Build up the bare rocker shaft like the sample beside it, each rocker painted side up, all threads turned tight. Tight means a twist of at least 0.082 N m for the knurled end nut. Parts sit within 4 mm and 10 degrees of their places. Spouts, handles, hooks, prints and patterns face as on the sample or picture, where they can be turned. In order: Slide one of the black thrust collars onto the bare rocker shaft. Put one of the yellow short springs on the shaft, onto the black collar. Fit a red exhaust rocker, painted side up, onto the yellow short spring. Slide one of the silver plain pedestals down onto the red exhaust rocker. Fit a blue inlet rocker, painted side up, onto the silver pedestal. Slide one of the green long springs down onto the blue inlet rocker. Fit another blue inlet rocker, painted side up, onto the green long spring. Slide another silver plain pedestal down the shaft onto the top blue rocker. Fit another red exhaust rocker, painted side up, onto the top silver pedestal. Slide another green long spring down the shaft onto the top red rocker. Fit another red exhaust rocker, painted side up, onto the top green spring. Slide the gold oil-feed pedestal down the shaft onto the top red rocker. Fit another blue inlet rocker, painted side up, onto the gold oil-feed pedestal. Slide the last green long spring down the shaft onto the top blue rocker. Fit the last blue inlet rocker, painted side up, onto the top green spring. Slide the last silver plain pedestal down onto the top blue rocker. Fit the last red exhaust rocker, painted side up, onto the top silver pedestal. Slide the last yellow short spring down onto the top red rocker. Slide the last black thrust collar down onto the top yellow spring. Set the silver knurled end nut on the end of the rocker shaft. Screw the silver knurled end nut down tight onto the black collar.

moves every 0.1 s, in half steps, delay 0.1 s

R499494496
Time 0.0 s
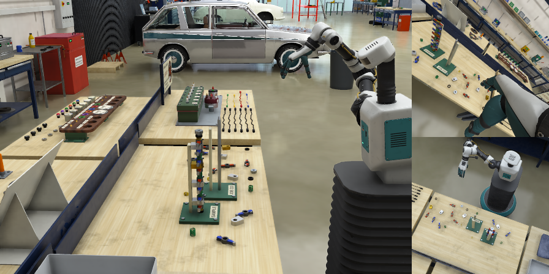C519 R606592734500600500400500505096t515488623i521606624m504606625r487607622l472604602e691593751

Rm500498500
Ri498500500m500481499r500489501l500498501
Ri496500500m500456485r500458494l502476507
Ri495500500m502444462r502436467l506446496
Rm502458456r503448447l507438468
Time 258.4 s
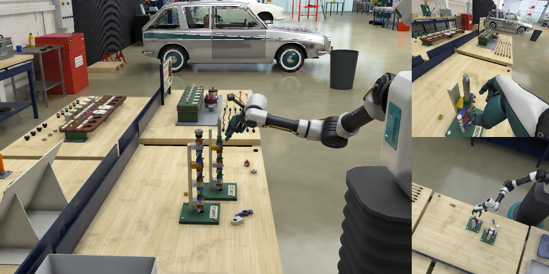C519 R527645677450587502502499600031t515515625i515579626m506544574r490541566l479539559e622622618

R540556437500504500500
R531572424498506499500
R527584414498508499500
R522584416500508500500
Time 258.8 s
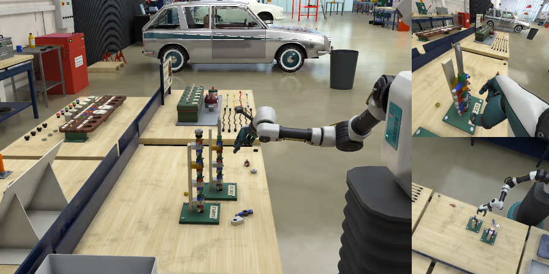C519 R534656665450587503505500600031t515515625i515579626m506544574r490541566l479539559e634625617

R518588414500508500500
R518588414500508500500
R518588414500508500500
R518588414500508500500
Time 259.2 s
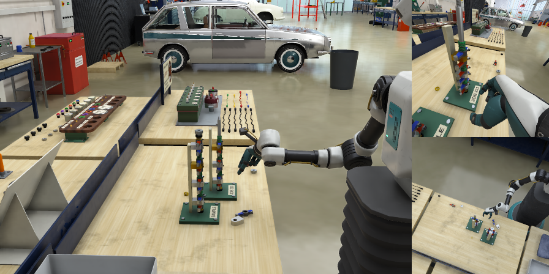C519 R538673649450587506511499599031t515515625i515579626m506544574r490541566l479539559e637638603

R517588416500506500500
R515580421500506500500
R514572430500506500500
R512558442500506500500
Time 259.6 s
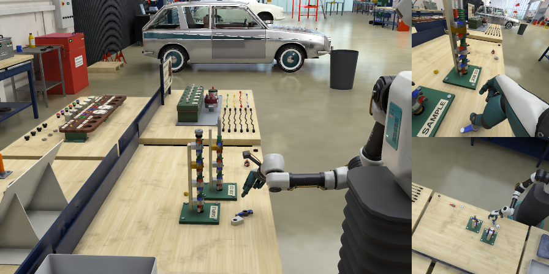C519 R541690634451587508516499599031t515515625i515579626m506544574r490541566l479539559e639648586

R509546455
R505532466500502500500
R504520477
R503510486499502502500
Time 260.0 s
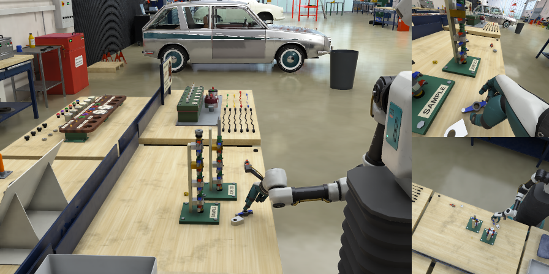C519 R543699626451587510518499598031t515515625i515579626m506544574r490541566l479539559e640651576

hold
R501500498
hold
hold
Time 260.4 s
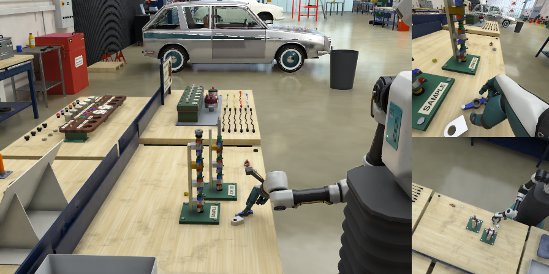C519 R544700625451586510519500598031t515515625i515579626m506544574r490541566l479539559e640652574

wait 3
R498496499
hold
R498498499
hold
hold
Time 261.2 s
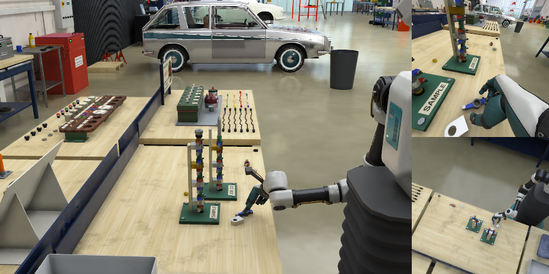C519 R543700625451586510519500598031t515515625i515579626m506544574r490541566l479539559e640652574

hold
R498508503t500505500i500495500
R497518510501498498500
R495530513t500505500i500495500
R496532511t500505500i500495500
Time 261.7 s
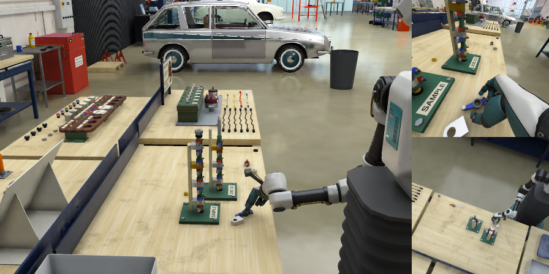C519 R543703626451587510518499598026t515519625i516575626m506544574r490541566l479539559e639652575

R497528505i499494500
R499516502t499504500i499494500
Rt500505500i500494500
R501500498i500493500
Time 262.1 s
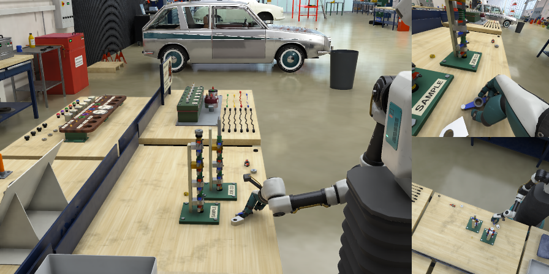C519 R542708628451587510518499598018t515523625i515569626m506543574r490541566l479539559e637651575

Rt500505500i501493500
Rt499505500i500493500
Rt499501499i500497499
Rt500505498i501494498m500500499
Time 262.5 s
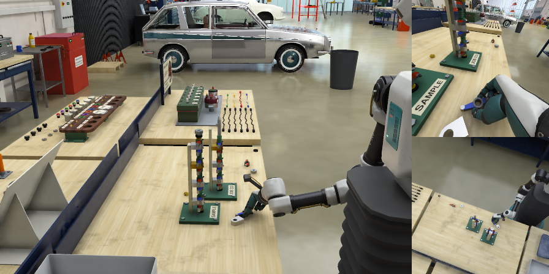C519 R542708628451587510518499598012t515527625i515563626m506543574r490541566l479539559e637651575

Rt501510497i502490496m500500497r500500498l500500498
Rt501513497i502488497r500500497
Rt501513497i501489497m500500497l501500497
R498492499t500508499i500495499m500500497r500500497l501500497
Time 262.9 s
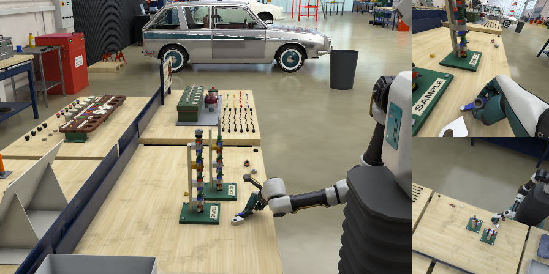C519 R542708628451587509518499598011t515527624i516562626m506544572r491541563l479539558e637651575

R498482499t500506499i500496499m500500497r499500497
R498464499m500500497
R499444502500498500500t501506499m500500497r500501498l500501499
R497426510500494500500
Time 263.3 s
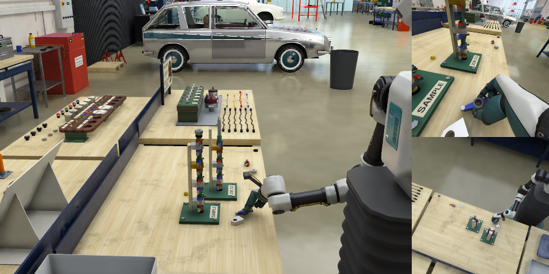C519 R542704628451587509518499598011t515527625i515562626m506544568r490540561l479539555e637651575

R492412526500490500500t501507498i501493498l500501499
R487404543500482500500t501508498i501492498m500500499r499501498l500501499
R483400559500476500500t501509498i501491497m500501498l500501498
R480400569500470500500t501511498i501490497m500500497r499501498
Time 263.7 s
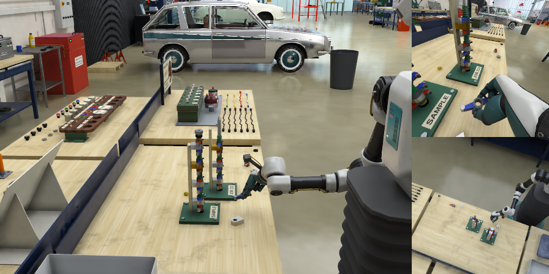C519 R540688634450587505510500600011t515527624i515562626m506544566r490542559l479540554e640649583

R478398575500468500500t502512497i502489496m500500497r500501498l500501498
R477400577500468500500m500500498r500501498
R477400579500468500500
R474400579500466500500t501512497
